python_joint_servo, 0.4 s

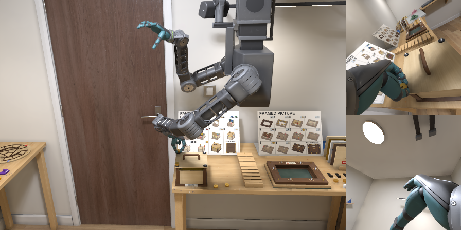R joints 61 7 -34 119 19 -56 50, 503 92 834, 53 77 -34, 48 6 88, 96, tips 15 -12 123, 21 106 124, 4 106 125, -13 107 122. L joints 49 8 -80 67 87 -83 -101, 383 -48 146, 1 0 -100, 90 43 1, 13, tips 17 -35 123, 24 -59 124, 6 -66 125, -10 -43 56. Torso joints 653. Base. Camera 210 1598 992, 11 -93 -35, -99 -11 -3
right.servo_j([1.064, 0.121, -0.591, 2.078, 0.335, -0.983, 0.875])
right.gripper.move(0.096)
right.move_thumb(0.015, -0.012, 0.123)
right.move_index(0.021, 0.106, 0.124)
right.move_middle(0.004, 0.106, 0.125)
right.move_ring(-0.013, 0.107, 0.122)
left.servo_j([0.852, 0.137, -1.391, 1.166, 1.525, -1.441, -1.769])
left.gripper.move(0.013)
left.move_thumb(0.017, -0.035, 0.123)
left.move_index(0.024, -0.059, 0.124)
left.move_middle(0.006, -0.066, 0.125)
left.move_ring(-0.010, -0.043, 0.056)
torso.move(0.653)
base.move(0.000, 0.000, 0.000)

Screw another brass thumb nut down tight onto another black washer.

right.servo_j([1.064, 0.121, -0.591, 2.079, 0.335, -0.984, 0.875])
left.servo_j([0.934, -0.070, -1.513, 0.934, 1.483, -1.693, -2.270])
left.gripper.move(0.000)
left.move_thumb(0.012, -0.053, 0.116)
left.move_index(0.023, -0.055, 0.123)
left.move_middle(0.006, -0.055, 0.121)
left.move_ring(-0.010, -0.042, 0.056)
